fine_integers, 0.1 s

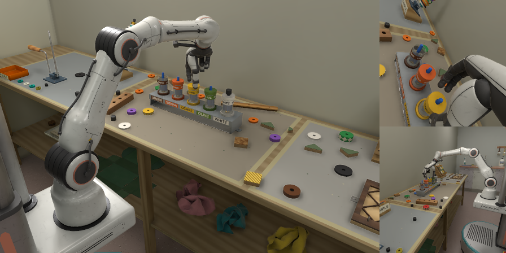R 741 163 971, 1 0 -100, 61 79 0, 64, tips 21 24 176, 33 109 178, 9 109 178, -14 57 93, -31 55 85. Base. Camera -250 -747 1518, 63 59 -50, 69 -73 1
74091,16291,97136,10110,29685,4,6394,2103,2406,17636,3335,10910,17823,876,10949,17772,-1392,5712,9343,-3064,5511,8472,0,0,0

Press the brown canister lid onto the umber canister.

73923,15796,100543,10629,29516,-15,6521,2117,2331,17637,3333,10961,17824,872,11001,17767,-1401,5752,9293,-3017,5553,8438,-6,12,-1
